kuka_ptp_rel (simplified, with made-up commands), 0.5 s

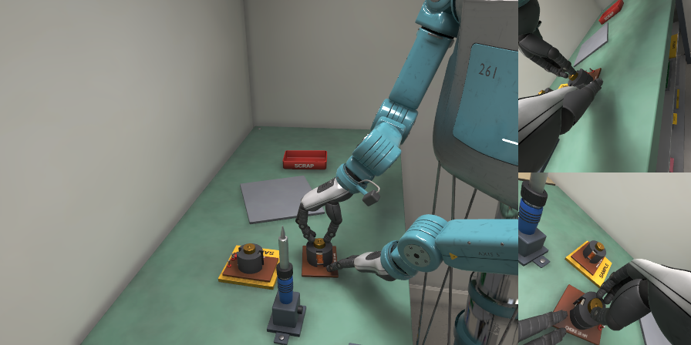R joints 21 9 -47 97 -17 -98 80, 427 -115 70, 0 0 -100, 79 -61 0, 17, tips 15 31 124, 22 63 125, 4 64 125. L joints 50 25 -91 83 60 -32 -13, 383 25 -4, 1 2 -100, -29 96 2, 29, tips 56 -104 74, 27 -143 97, 4 -153 102. Torso joints 458. Base. Camera 761 544 587, -27 -86 -44, -94 33 -7

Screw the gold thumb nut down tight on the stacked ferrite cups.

R: PTP_REL {A1 0.67, A2 -0.02, A3 0.66, A4 2.75, A5 0.30, A6 -2.87, A7 -1.61}
R: GRIP(20.7)
R: SET_thumb({thumb_x -1.2, thumb_y 0.9, thumb_z -0.3})
R: SET_index({index_x -0.2, index_y -1.6, index_z 0.0})
L: GRIP(14.2)
